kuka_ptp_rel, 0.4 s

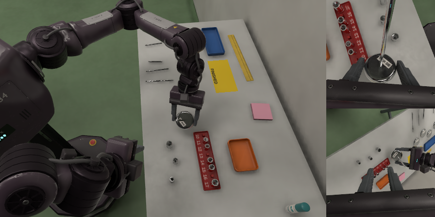R joints 121 14 -99 85 -53 39 161, 484 132 1116, -5 55 -84, -32 78 53, 30. L joints 64 78 -54 97 -83 12 -145, 489 369 942, 21 -36 -91, -95 -29 -10, 69. Torso joints 675. Camera 632 39 1623, -30 41 -86, 82 57 -1

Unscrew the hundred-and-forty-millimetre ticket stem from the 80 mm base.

R: PTP_REL {A1 -7.73, A2 -0.56, A3 5.25, A4 -4.91, A5 -1.59, A6 -5.64, A7 0.14}
L: PTP_REL {A1 29.71, A2 -8.87, A3 -33.48, A4 -4.25, A5 0.02, A6 3.94, A7 -1.77}
L: GRIP(59.4)
SET_torso({t1 1.7})
